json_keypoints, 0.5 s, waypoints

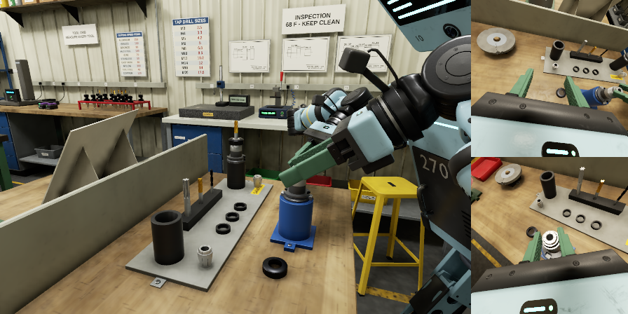R 441 -34 186, 74 27 -62, 35 -94 0, 31. L 506 210 263, 74 -34 -58, -43 -90 0, 62. Camera 598 583 393, -1 -96 -29, -100 2 0
{"right": {"points": [352.7, -66.5, 260.1, 432.7, -10.0, 186.2, 450.3, -57.9, 186.3]}, "left": {"points": [417.7, 251.1, 332.6, 488.5, 172.7, 262.4, 523.5, 246.9, 262.8]}}

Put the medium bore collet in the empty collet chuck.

{"right": {"points": [352.5, -66.5, 259.0, 430.0, -3.0, 185.2, 452.8, -64.9, 185.3]}, "left": {"points": [417.6, 251.1, 332.6, 488.4, 172.8, 262.4, 523.4, 247.0, 262.7]}}
